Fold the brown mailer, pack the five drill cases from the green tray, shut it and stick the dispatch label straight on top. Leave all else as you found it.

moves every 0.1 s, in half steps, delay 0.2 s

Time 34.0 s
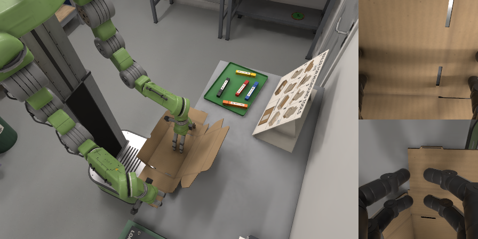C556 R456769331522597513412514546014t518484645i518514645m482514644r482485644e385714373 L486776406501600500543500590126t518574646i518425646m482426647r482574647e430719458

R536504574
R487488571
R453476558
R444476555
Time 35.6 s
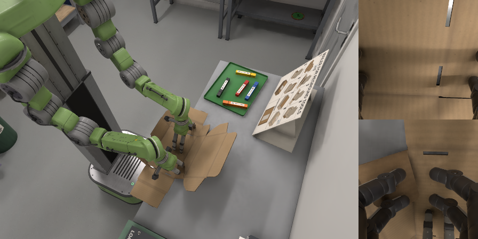C556 R474769364522597512412514546026t518479647i518521646m482521646r482481645e388715382 L486776406501600500544500590126t519574647i518426646m482426647r482574647e430719458

Rr500498501
R501502498r500498501
Rr500498501 Lt499489503i500511504
R501502498r500498501
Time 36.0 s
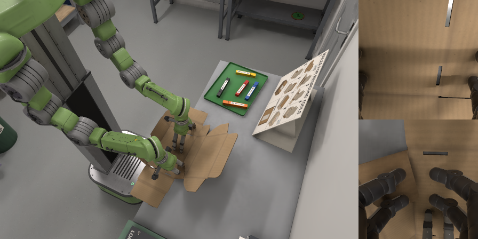C556 R474769364522597512412514546026t518479647i518521646m482521646r482480646e388716382 L486776406501600500544500590126t519574647i518426646m482426647r482574647e430719458

hold
hold
R515466500t500498500i500502500m500502500r500496500 Lt499490504
R522434496501504502500t500492500i500508500m500508500r500490500
R495432474510524509500t500487500i500513500m500513500r500482499 Lr500497501
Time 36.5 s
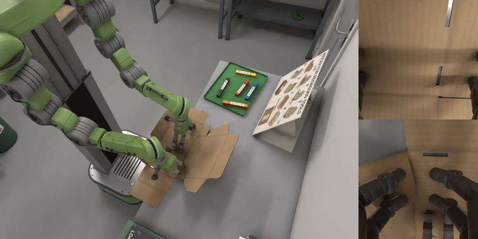C556 R474769363522597512412514546026t518479647i518521646m482521646r482479647e388716382 L486776406501600500544500590126t519574646i518426646m482426647r482574647e430719458

R454456448522546516500t500486500i500515500m500515500r500479498
R423484431532560521500r500489499 Lt499490503
R407506425534568526500r500498500
R398524427536572526500
